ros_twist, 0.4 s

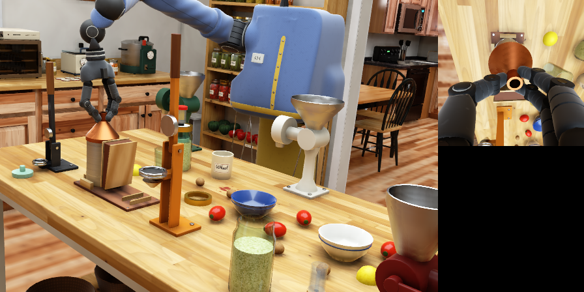R 976 -138 243, -7 10 -99, -98 20 9, 11, tips 0 -16 175, 15 20 178, -15 14 177. Base. Camera 2102 1063 591, -81 -53 -25, -57 82 8

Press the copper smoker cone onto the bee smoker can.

twist: {linear: {x: -0.001, y: -0.002, z: -0.018}, angular: {x: 0.01, y: -0.01, z: 0.00}}
gripper: {position: 0.000}
thumb: {thumb_x: 0.000, thumb_y: 0.000, thumb_z: 0.000}
index: {index_x: 0.000, index_y: 0.000, index_z: 0.000}
middle: {middle_x: 0.000, middle_y: 0.000, middle_z: 0.000}
cmd_vel: {linear: {x: 0.000, y: 0.000}, angular: {z: 0.000}}
